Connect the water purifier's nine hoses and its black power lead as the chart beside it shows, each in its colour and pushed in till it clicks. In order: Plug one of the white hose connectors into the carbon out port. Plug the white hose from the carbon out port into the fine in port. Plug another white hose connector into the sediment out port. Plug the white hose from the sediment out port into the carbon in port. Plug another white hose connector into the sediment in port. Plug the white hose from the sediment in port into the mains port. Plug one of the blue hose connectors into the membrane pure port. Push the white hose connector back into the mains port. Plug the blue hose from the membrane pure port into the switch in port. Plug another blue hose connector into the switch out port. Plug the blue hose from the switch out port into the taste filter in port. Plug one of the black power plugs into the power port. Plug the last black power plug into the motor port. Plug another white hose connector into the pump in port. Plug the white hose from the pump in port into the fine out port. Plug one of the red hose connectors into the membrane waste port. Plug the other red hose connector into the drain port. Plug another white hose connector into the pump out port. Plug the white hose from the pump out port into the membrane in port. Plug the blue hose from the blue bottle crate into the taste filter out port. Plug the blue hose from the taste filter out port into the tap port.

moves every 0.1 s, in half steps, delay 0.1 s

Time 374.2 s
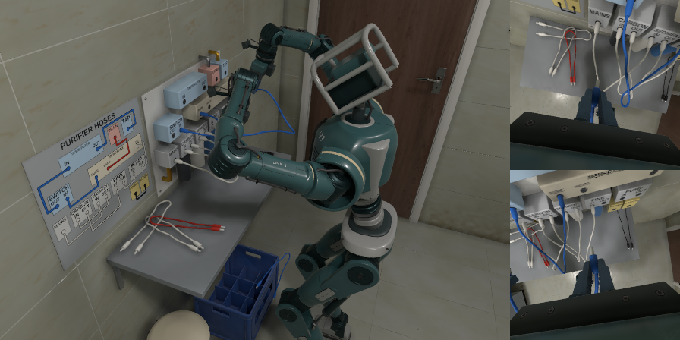C534 R502632580469594513536499593013e568605624 L481652524470595513540500592013e489620445

R488490498509490527500 L422518520514510527500
R488490497508490525500 L418520522514510527500
R488490498505492522500 L416520522512510523500e495524487
R491492499503492518500 L425518523510508518500
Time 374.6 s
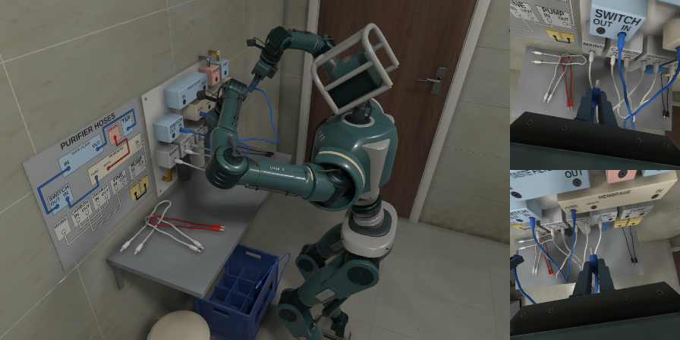C534 R499630579450585515529500596013e572606627 L463656529454585524547500588013e487627442

R495494498504494514500 L437516520507504512500
R497498499 L453514518505502507500
L467510514
R500500500500500500500 L482506508501500502500
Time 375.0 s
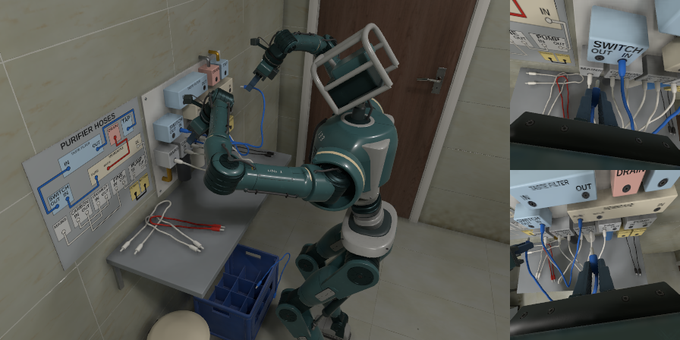C534 R498629579442580515526500597013e573607628 L451659533449581530550500587013e486630443

L491502504
L496500502501500502500
hold
hold
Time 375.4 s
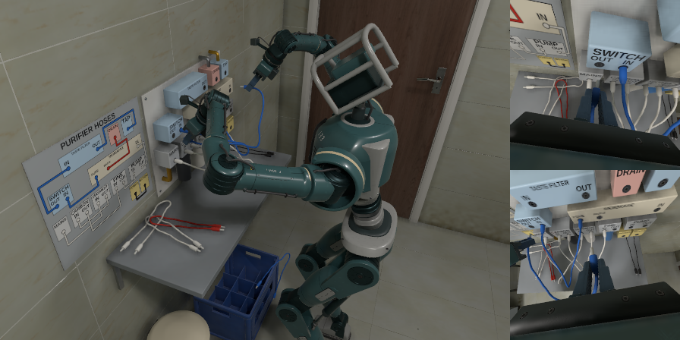C534 R498629579442580515526500597013e573607628 L448660534448580530550500587013e486631444

hold
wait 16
L495498504500496500500
L492498506500490500500
L490498507500488500500
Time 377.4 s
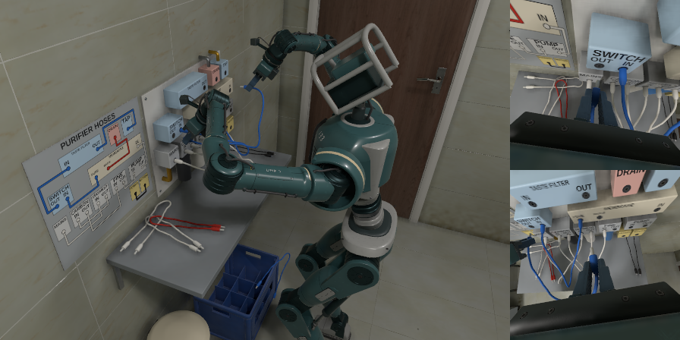C534 R498629579442580515526500597013e573607628 L448660535447580529548500588013e485630445

L488496507501488502500
L489496509501490502500
L487498510500490500500
L484500509
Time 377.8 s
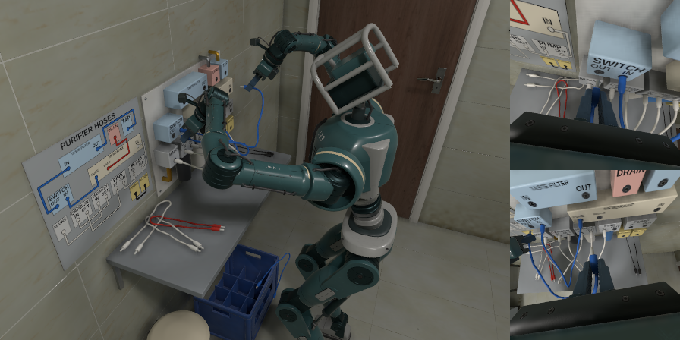C534 R498629579442580515526500597013e573607628 L445659537444580524539500592013e485629450

L483500507
L484500504
L486500504
L493500503
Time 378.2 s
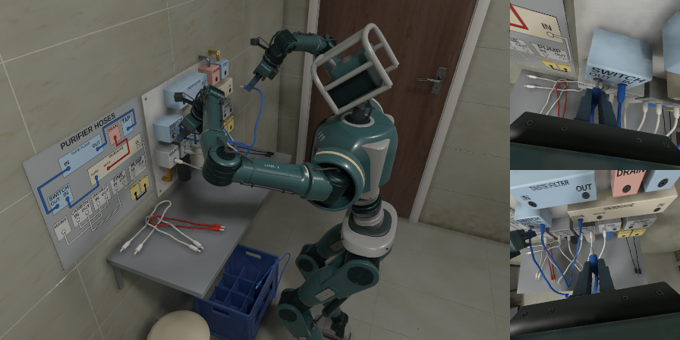C534 R498629579442580515526500597013e573607628 L442659538444580524539500592013e484629452

hold
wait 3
L493498503
L487498505
L482498508
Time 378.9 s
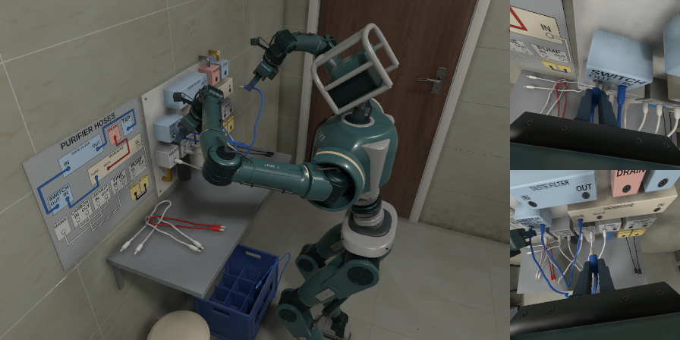C534 R499629579442580515526500597013e573607628 L441660538445580523539500592013e484630453

L482496508e501492508
L482496508
L480496509
hold
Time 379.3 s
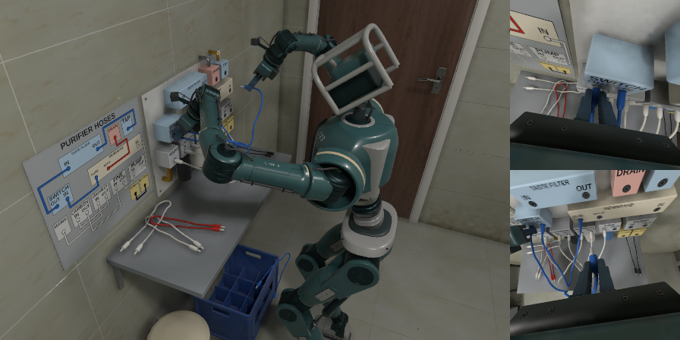C534 R499629579442580515526500597013e573607628 L439660539446581523539500592013e484629454

L487496505
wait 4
L483496507
L480496509
hold
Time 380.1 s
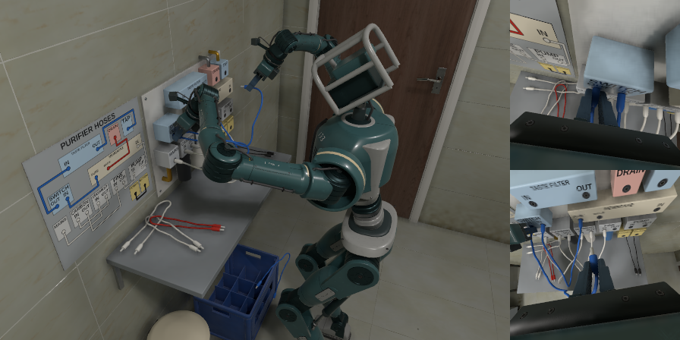C534 R499628579442580515526500597013e573607628 L439660539446581523539500592013e484629455

hold
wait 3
L483496507
L487496505
L493496503
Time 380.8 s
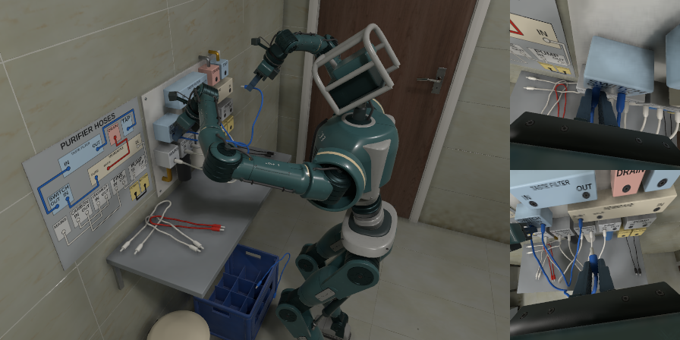C534 R499628579442580515526500597013e573607628 L439660539446581522539500592013e484629455

L496496502
L500496500
L504496498
hold
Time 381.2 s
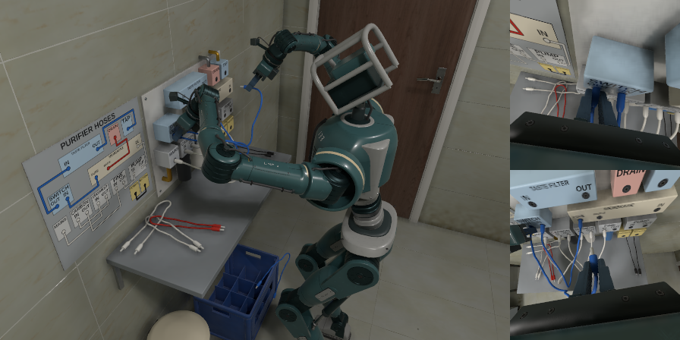C534 R498629579442580515526500597013e573607628 L439660539445580523539500592013e484629454

hold
hold
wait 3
L502498499500500500515
L500500500
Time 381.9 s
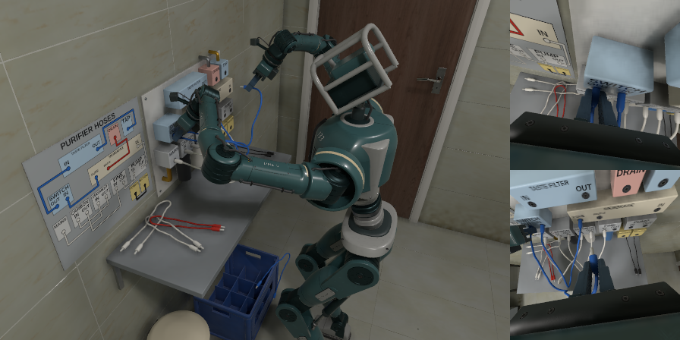C534 R498629579442580515526500597013e573607628 L439660539445580524539500592013e484629454

hold
L502500499
L511488495499500498500
R497500499 L522472491
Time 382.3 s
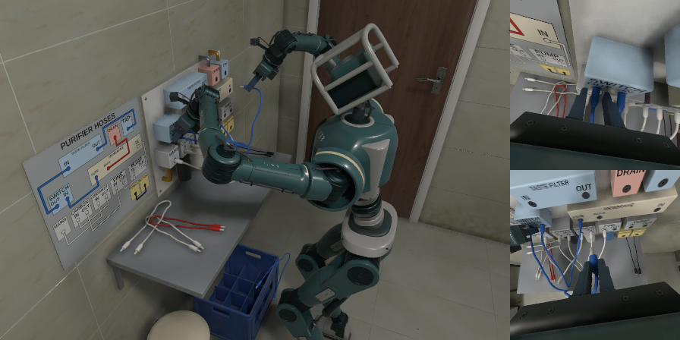C534 R498629579442580515526500597013e573607628 L439660539445580524539500592028e484629454

R486500487 L533460486498502496500
R469504474 L540456481498502496500
R450506458501500502500e460484463 L544460466497502493500
R437506449 L548470449495504489500
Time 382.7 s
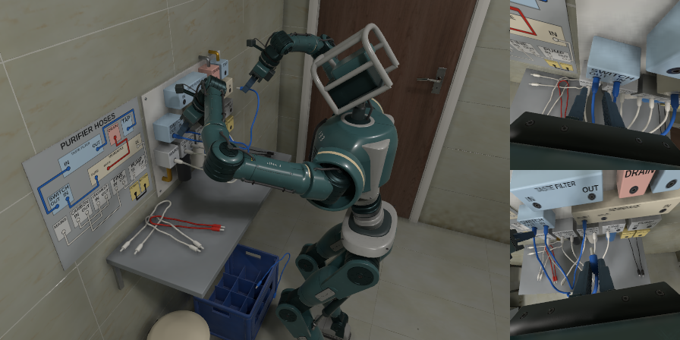C534 R494629575442580515526500597013e570606625 L446651535447581523540500592028e485626451

R428506437 L546490428494506485500
R421508431 L543508412491506484500e520508429
R416508429 L541522407490506482500e524514423
R415508434501498502500 L541532407490506482500e526522424
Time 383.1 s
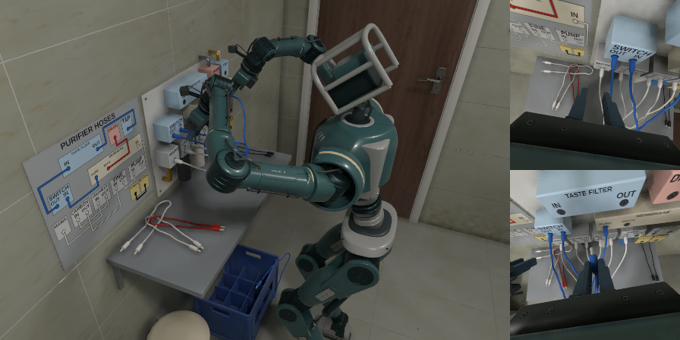C534 R476631560442580516526500597013e553603608 L457650517458588520544500590028e490626435

R417512453 L538542410490506482500
R422516474 L538550415491504484500
R438514496 L535558418491504484500
R458510509 L534562421491506484500
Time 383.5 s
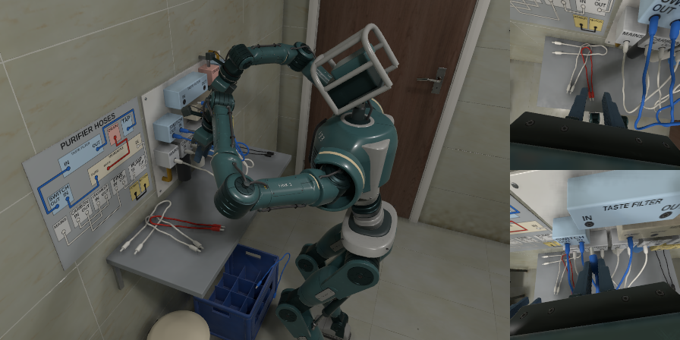C534 R460634553442580516525500597013e543607596 L465660498469594516547500588028e497634420

R476506510 L533566425492506486500
R488504507 L532566428492504486500
L528562434493504488500
L524556444493504490500
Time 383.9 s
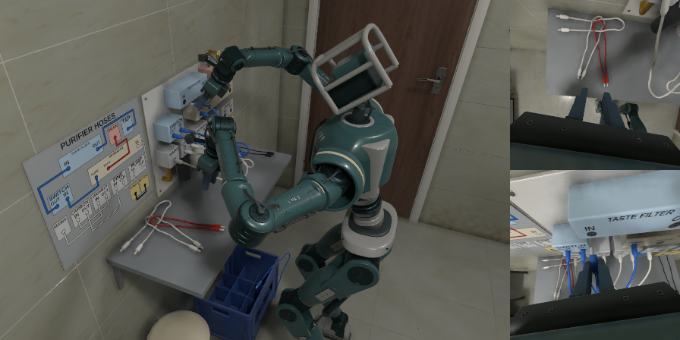C534 R456635554442580515525500597013e542608596 L472674483479597512550500586028e506643408

L519544457494502492500
L515532468495502493500
L507518482
hold
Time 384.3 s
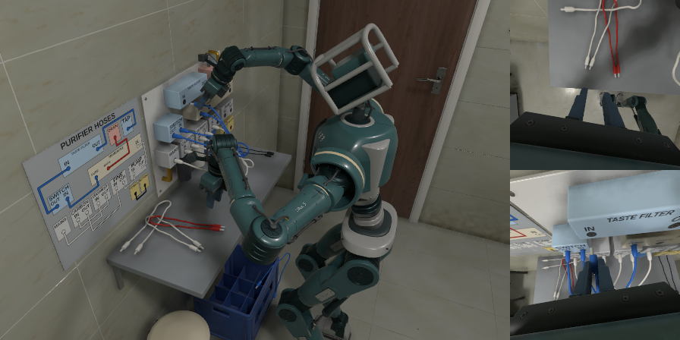C534 R456635555442580515525500597013e542608596 L476681476483598510552500585028e511646403

L500500500
hold
hold
R496500500500504500500
R492500501500508500500e497494484
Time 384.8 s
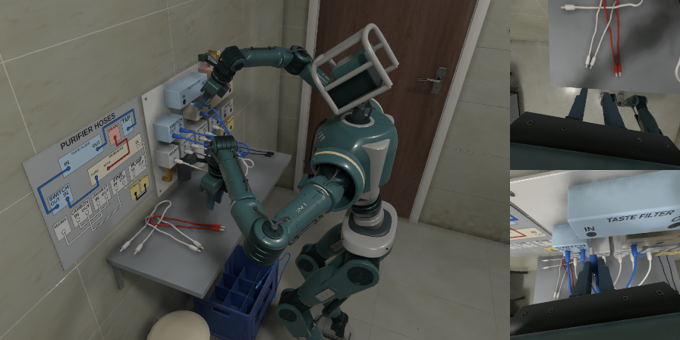C534 R456635555442580516526500597013e542608596 L476681476484598510552500585028e512647403

R490498502500510500500
R490498502500510500500
R490498502500510500500
R489500505500510500500
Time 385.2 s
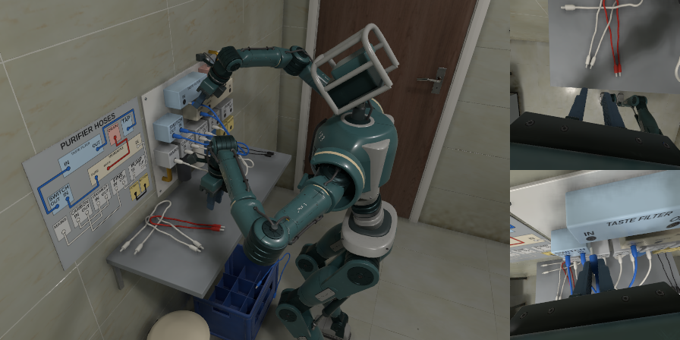C534 R454635555443580520532500595013e541608592 L476681476484598510552500585028e512647403

R487500505500508500500
R485500506500506500500
R485500506500504500500
R486500504
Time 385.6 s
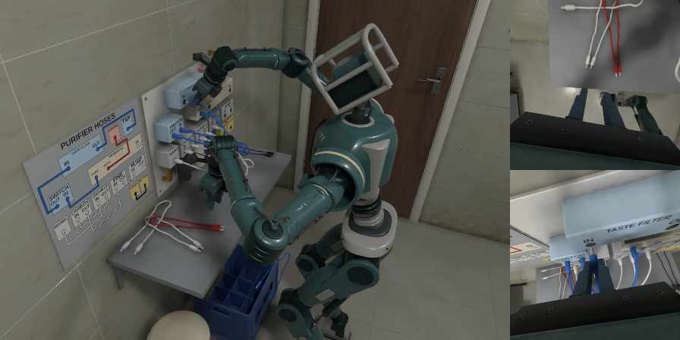C534 R451635556444580523538500593013e539609588 L476681476484598510552500585028e512646403

R489500505
R489500505
R493500503498500501500
hold
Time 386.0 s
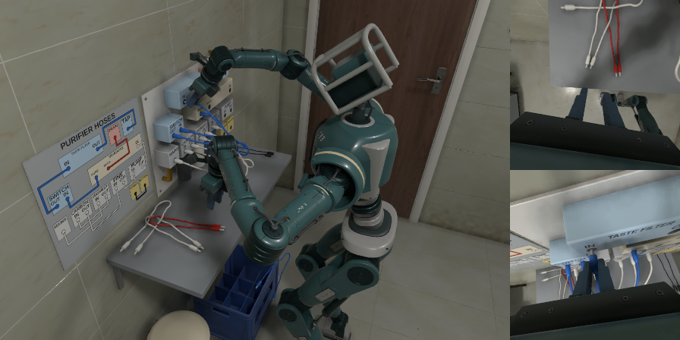C534 R449635557445580523538500592013e538610587 L476681476483598510552500585028e512646403

R496500502
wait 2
R491500504
R485500506
R482500508
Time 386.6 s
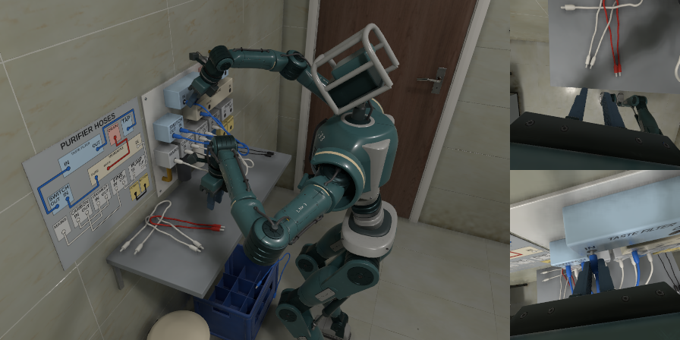C534 R448635557445580522538500592013e537610586 L476681476483598510552500585028e512646403

R482500508
R478500509
R476500510
hold
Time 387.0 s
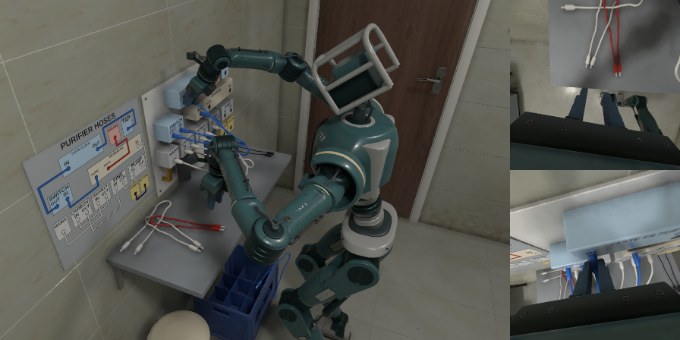C534 R447635558446581522538500592013e536611584 L476681476483598510552500585028e512647403

hold
hold
R483500507
R487500505
R491500504
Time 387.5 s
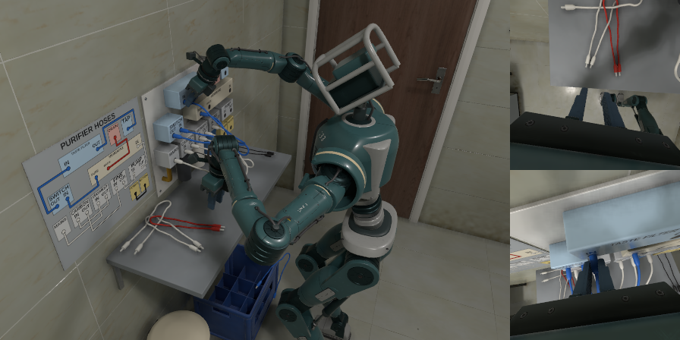C534 R447635558446581523538500592013e536611584 L476681476483598510552500585028e512646403

R494500502
R500500500
R504500498
hold
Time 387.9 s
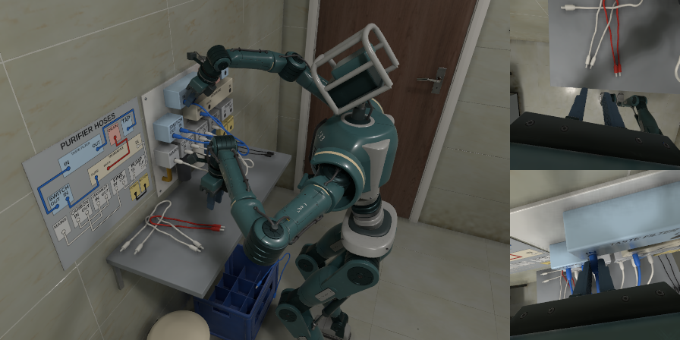C534 R447635558445580523538500592013e537611586 L476681476484598510552500585028e511646403

hold
R502500499500500500515
R500500500
R498500501
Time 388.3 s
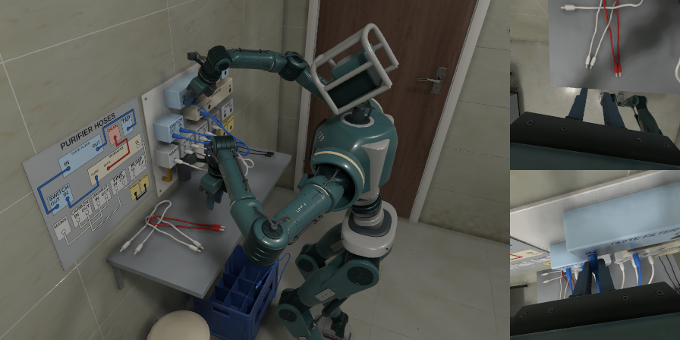C534 R447635558444580523538500593017e537611586 L476682476484598510552500585028e511647403

R499498498
R513486495
R526470489499500498500e514478498
R536456487498498496500e521470498
